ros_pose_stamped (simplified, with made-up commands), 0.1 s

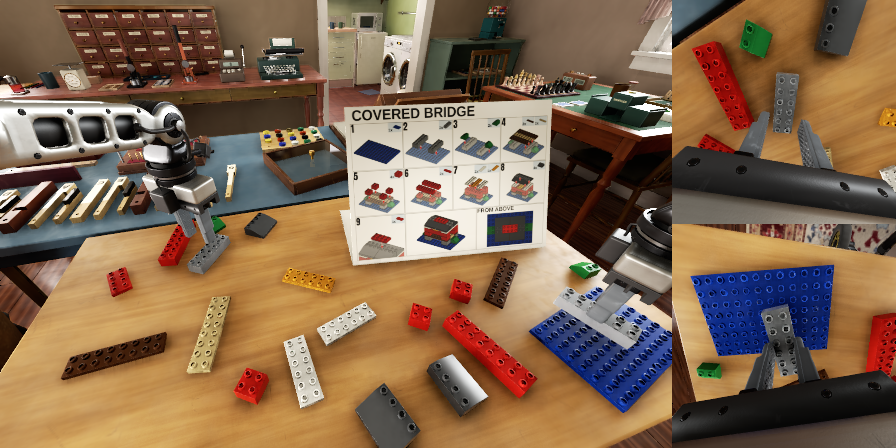R 249 -467 65, 0 1 -100, -35 94 1, 25. L 588 115 69, 0 0 -100, -63 -78 0, 38. Base. Camera 123 -24 409, 76 -22 -62, -28 -96 0
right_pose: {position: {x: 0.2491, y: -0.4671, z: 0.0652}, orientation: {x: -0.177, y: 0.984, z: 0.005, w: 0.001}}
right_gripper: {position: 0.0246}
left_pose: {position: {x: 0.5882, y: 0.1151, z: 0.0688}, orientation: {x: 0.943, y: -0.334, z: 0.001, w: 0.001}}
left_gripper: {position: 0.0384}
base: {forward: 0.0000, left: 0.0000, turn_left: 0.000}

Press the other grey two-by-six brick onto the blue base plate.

right_pose: {position: {x: 0.2411, y: -0.5193, z: 0.0598}, orientation: {x: -0.128, y: 0.992, z: 0.001, w: 0.000}}
right_gripper: {position: 0.0154}
left_pose: {position: {x: 0.5950, y: 0.1132, z: 0.0567}, orientation: {x: 0.955, y: -0.298, z: 0.000, w: 0.000}}
base: {forward: 0.0002, left: 0.0000, turn_left: 0.000}
